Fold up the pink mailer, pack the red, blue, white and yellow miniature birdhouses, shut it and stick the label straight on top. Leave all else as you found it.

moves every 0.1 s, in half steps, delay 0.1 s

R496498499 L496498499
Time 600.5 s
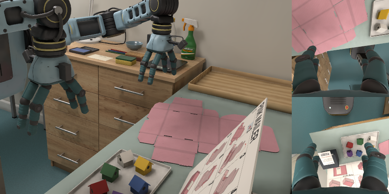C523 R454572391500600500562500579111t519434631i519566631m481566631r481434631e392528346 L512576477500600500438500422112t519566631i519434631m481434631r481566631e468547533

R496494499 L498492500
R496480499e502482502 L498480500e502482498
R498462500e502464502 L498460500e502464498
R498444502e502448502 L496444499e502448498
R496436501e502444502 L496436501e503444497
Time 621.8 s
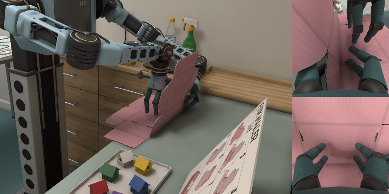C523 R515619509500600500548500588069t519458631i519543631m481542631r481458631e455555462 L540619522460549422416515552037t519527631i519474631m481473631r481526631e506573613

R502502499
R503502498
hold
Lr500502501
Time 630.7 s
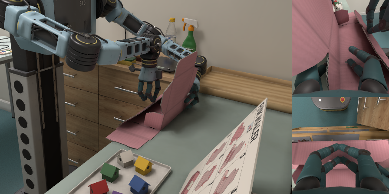C523 R508615520505600497550500587000t519492628i519503626m481506627r481495627e455557464 L541619522461549422416515552037t519527631i519474631m481473631r481526631e507573613

Rt500494502
Rt500499500i500501501m500502501r500498501
Rt500510496i500487494m500491495r500510495 Lr500510502
Rt500519490i500474484m500479486r500521486 Lr500511503
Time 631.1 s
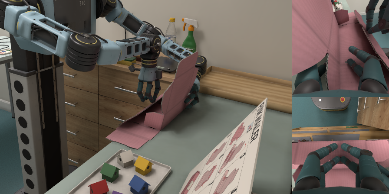C523 R508615519505600497550500586005t519487629i519508628m481507627r481492627e455557464 L541619522461549422416515552038t519527631i519473631m481473631r481526631e507573613

Rt500520488i500472480m500474481r500526481
Rt500513493i500481487m500481487r500520487
R502502496t500506497i500490494m500490494r500511494 L496518501i500505499
R501502494t500500501i500499499m500499499r500502499 L497520499
R500502493t500493503i500508504m500508504r500492504
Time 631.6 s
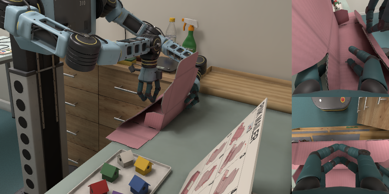C523 R508616519505600497551501586000t519492627i519502626m481505625r481495626e455557464 L541619522461549422416515552038t519527631i519473631m481473631r481526632e507573613

R500502493i500509504m500509504r500491504
R499502491i500507503
Rt500506497i500492495m500494497r500506497 Lr500511501
R502504492t500517491i500476485m500480488r500520488 Li500506499
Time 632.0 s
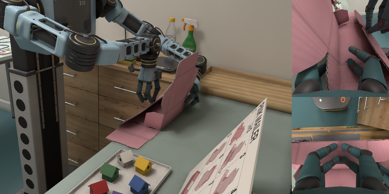C523 R507615519505600497550500586006t519487629i519509629m481509627r481491627e455557463 L541619522460549422416515552038t519527631i519473631m481473631r481526632e507573612

R502504492t500525485i500466474m500468477r500531476
R499502491t500519489i500474480m500473480r500527480
R499502491t500513493i500482487m500480487r500520487
R499502491t500507497i500490494m500489494r500511494
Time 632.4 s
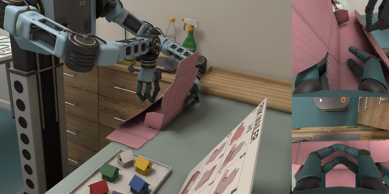C523 R507616518505600497550500586000t519492627i519502625m481505625r481495625e454557462 L541619521461549422416515552037t519527631i519474631m481473631r481527631e507573612

R499502491t500500501i500499499m500497499r500502499
R499502491t500494502i500508503m500507503r500493503
R499502491t500492503i500510504m500509504r500491504
R499504491t500494502
